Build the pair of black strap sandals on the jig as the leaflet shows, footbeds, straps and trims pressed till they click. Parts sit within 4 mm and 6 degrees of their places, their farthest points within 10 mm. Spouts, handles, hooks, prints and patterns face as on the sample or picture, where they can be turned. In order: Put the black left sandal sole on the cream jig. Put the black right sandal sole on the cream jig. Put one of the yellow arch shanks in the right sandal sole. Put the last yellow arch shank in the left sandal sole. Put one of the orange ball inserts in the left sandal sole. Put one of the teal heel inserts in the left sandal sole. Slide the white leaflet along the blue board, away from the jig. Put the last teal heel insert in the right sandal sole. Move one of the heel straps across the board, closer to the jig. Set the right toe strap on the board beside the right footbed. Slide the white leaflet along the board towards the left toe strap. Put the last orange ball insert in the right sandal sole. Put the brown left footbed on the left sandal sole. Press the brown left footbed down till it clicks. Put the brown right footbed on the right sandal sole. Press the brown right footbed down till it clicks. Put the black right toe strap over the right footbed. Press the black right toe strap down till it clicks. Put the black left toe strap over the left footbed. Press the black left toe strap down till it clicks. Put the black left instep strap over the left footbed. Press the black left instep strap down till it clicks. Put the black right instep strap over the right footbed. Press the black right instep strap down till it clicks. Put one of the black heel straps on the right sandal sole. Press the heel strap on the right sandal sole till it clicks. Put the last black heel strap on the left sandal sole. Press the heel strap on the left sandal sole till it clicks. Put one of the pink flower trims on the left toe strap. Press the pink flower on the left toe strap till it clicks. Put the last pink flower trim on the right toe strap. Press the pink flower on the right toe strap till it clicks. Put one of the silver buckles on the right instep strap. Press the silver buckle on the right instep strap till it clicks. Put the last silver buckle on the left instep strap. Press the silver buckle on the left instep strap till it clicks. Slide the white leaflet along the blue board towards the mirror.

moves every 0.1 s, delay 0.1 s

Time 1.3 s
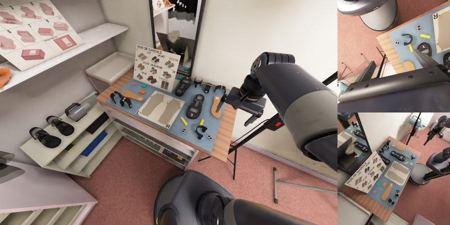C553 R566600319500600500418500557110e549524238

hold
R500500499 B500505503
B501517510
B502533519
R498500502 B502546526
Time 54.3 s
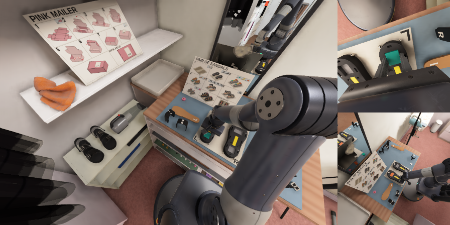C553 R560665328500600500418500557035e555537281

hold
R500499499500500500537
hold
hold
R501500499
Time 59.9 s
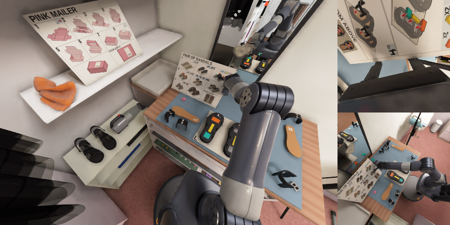C553 R607642409537575554544434561072e567559304

R514499489
R512499490
R505499495
hold
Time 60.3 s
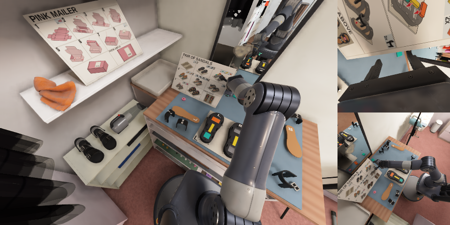C553 R611643407537575554544434562072e569558303

hold
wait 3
R501498499
hold
hold
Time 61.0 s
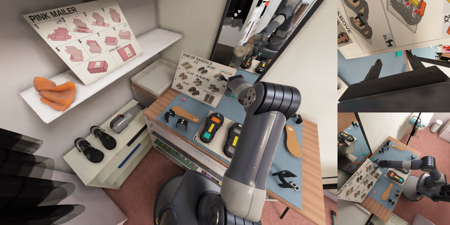C553 R611642407537575554543434562072e569558303

R500499498
hold
R502495498499497497475
R506489498496491493500
R511487498492485488500
R514491499489480484500
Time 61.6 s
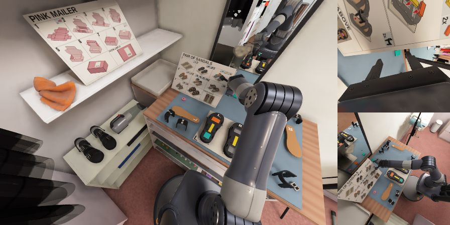C553 R613640406538575554533434568058e570557302

R515496499487477482500
R516498499487475481500
R515499499487475481500
R514500499487476480500
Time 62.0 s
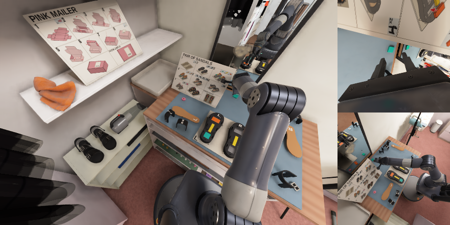C553 R619638407539575554490445583047e572559302

R513501500487476480500
R513502500486476480500
R513502500486476481500
R512502501486476481500
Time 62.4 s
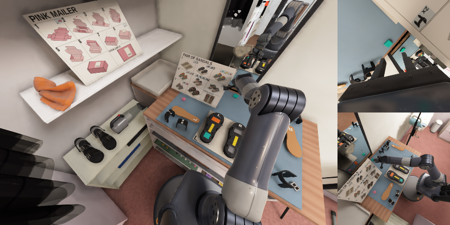C553 R625639407542573553447472580047e574561303

R511503501486476481500
R511504501486476481500
R511503502486476481500
R510504502485477481500
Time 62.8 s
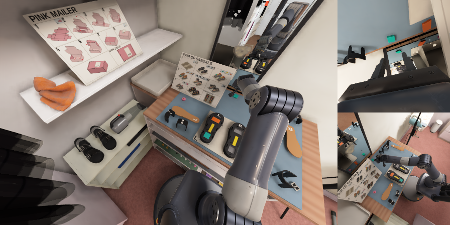C553 R630641408543572554418506558047e577564305

R509505502485477480500
R509504503485476480500
R509505503485477481500
R508504503485477481500
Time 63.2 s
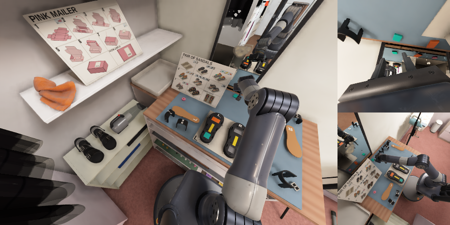C553 R634643410546571553411541521047e578568307

R507505503485477481500
R507505504484477481500
R507506504484477481500
R507506504485477481500
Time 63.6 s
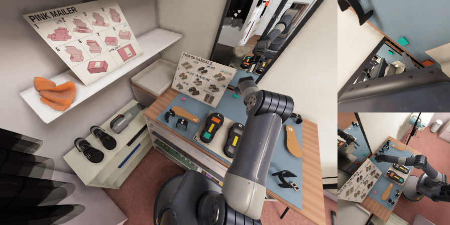C553 R637646412548570553426565480047e580573309

R506506504484477481500
R506506505484478481500
R505506505484478481500
R505507505484477481500
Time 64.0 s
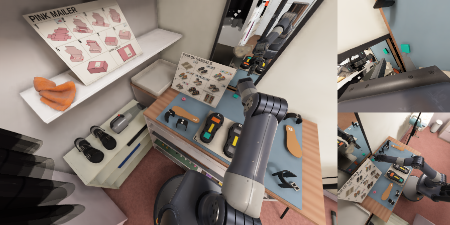C553 R640649414550569553460572444047e581578311

R504507505483477481500
R504508505483478481500
R503508506483478481500
R503509506483478481500
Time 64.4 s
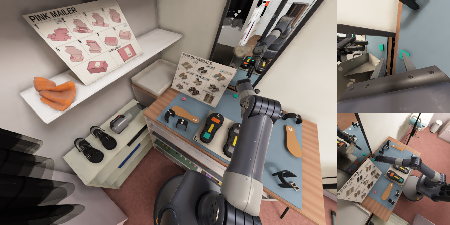C553 R642653417551568553503560420047e581584313

R503509507483478481500
R503510507483478481500
R502511507483479482500
R501513507482478481500
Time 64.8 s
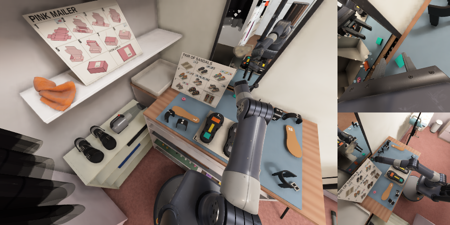C553 R643657421553566552544532416047e582591316

R501515506484481484500
R501516504488486488500
R501512502493491492500
R500506500
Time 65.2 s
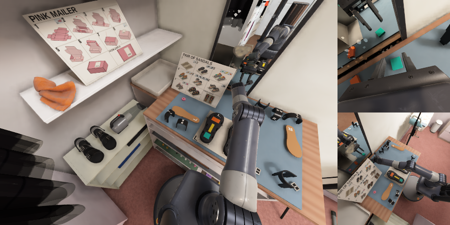C553 R643665423554566552567502426047e582600318

hold
R500499498
hold
hold
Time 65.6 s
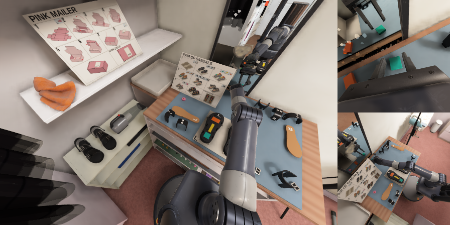C553 R643665423555565552569500427047e582600318

R500506499
R499513500
R499514500
R500508499
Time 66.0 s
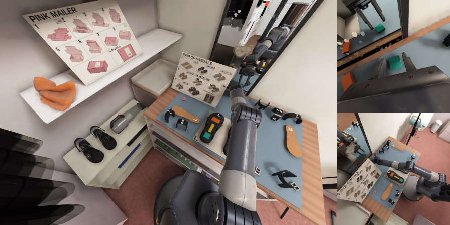C553 R643669424555566552569500427047e582603319

R500503498
hold
hold
hold
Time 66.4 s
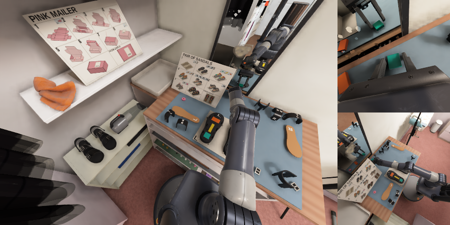C553 R643671424555565552569501427047e582604319

R500499499500499500460
R500499499500499500460
R500499499500500500460
R500499499500500500490
R500499499500500500490
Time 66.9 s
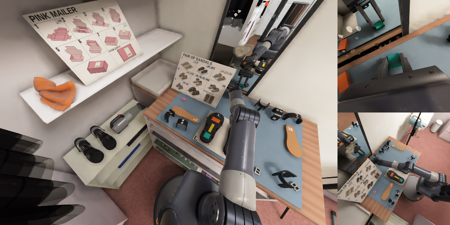C553 R643671424554566552569500428035e582604319

R500499498501500501490
R499494495501502503500
R496486488501506507500
R491480477502511513500
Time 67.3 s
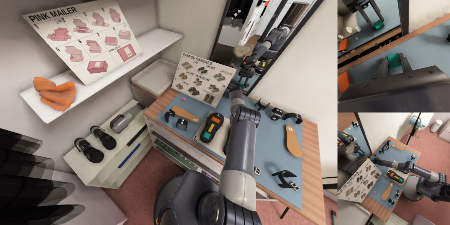C553 R642670422553567552568503426035e582599318

R486481465502517520500
R482485458502522524500
R481488455501525525500
R481490455500526524500
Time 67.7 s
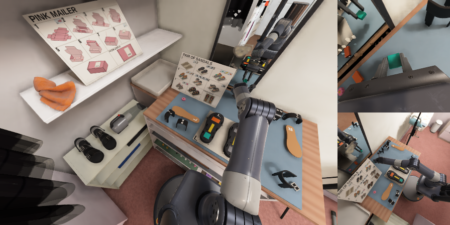C553 R636663408544580541542522412035e581579312

R481492455499527523500
R480493455498528521500
R480494455497529520500
R481494455495529519500
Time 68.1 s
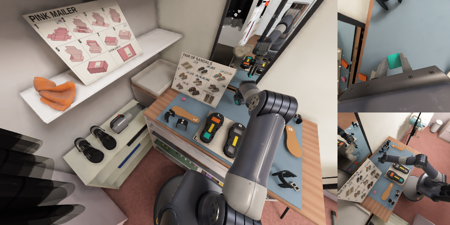C553 R628659389530592525496528404035e580566305

R481494455494530518500
R481494455493530516500
R481495455492530514500
R480495455490531513500
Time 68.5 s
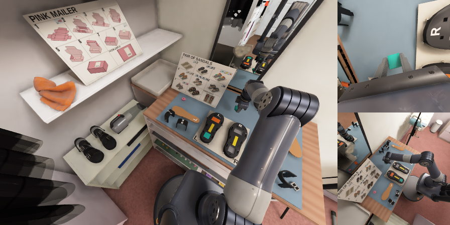C553 R620657370513599507449513415035e580558298

R480496456488531512500
R481496455487531510500
R481496455486531509500
R480496455485531508500
